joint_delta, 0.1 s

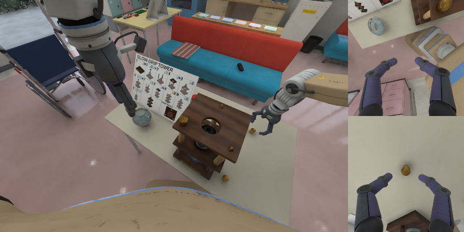R joints 89 35 -126 57 -57 17 -80, 464 -423 64, 0 0 -100, -95 -30 0, 59, tips 0 -39 146, 0 37 146. L joints 154 17 -115 118 -54 50 -120, 287 142 403, -1 0 -100, -70 -72 1, 40, tips 0 29 146, 0 -28 146. Torso joints 495. Base. Head 4 54. Camera 95 4 635, 58 4 -81, 7 -100 0

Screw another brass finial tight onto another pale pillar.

R500500500500500499500494t500503500i500496500 L500500500500500500500501i500500500 B500500500 E500500
